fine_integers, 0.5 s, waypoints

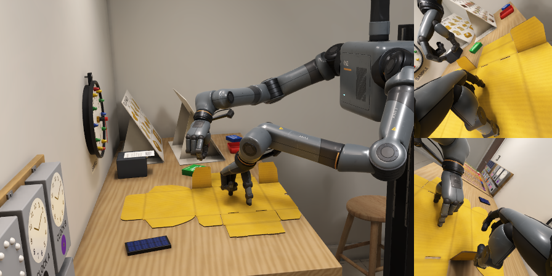R 657 -15 907, 8 13 -99, 46 87 16, 17, tips 18 23 108, 26 70 109, 6 44 75, -13 40 67. L 561 118 817, 1 -1 -100, -46 89 -1, 60, tips 18 7 122, 28 -97 126, 6 -44 75, -13 -40 67. Base. Camera 812 1452 1331, -12 -97 -23, -99 13 -5
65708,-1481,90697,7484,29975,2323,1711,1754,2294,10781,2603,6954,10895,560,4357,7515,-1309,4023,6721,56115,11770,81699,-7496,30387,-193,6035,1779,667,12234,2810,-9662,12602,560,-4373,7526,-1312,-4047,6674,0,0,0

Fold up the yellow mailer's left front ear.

65161,-862,90540,7569,30034,2184,2049,1754,1945,10781,2653,7304,10895,560,4358,7536,-1311,4022,6743,55792,12023,81183,-7523,30507,346,4528,1780,569,12234,2739,-8757,12744,560,-4372,7516,-1295,-4024,6724,3,0,-3
